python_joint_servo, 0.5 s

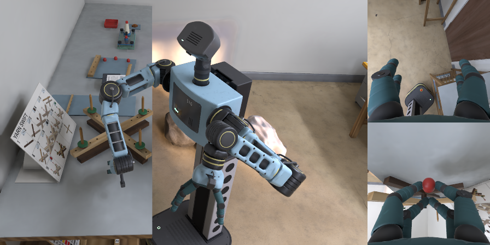R joints 87 2 -120 82 -85 103 -84, 379 -114 80, -18 -67 -72, 96 -28 2, 18, tips 19 -17 131, 19 18 131, -19 6 130, -19 -6 130. L joints 136 91 -94 114 -97 110 -23, 402 472 435, 42 24 -88, 73 -67 16, 112, tips 19 66 131, 19 -66 131, -19 -66 131, -19 66 131. Torso joints 753. Base. Camera 810 906 1196, -48 -63 -61, -83 56 7
right.servo_j([1.518, 0.036, -2.100, 1.429, -1.486, 1.804, -1.463])
right.gripper.move(0.018)
right.move_thumb(0.019, -0.017, 0.131)
right.move_index(0.019, 0.018, 0.131)
right.move_middle(-0.019, 0.006, 0.130)
right.move_ring(-0.019, -0.006, 0.130)
left.servo_j([2.369, 1.582, -1.646, 1.990, -1.696, 1.918, -0.405])
left.gripper.move(0.112)
left.move_thumb(0.019, 0.066, 0.131)
left.move_index(0.019, -0.066, 0.131)
left.move_middle(-0.019, -0.066, 0.131)
left.move_ring(-0.019, 0.066, 0.131)
torso.move(0.753)
base.move(0.000, 0.000, 0.000)

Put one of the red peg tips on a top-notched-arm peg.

right.servo_j([1.725, 0.522, -2.014, 1.934, -1.593, 1.563, -1.369])
right.gripper.move(0.004)
right.move_thumb(0.019, -0.012, 0.130)
right.move_index(0.019, 0.009, 0.128)
right.move_middle(-0.019, 0.000, 0.128)
right.move_ring(-0.019, 0.000, 0.128)
left.servo_j([2.369, 1.583, -1.646, 1.989, -1.697, 1.918, -0.406])
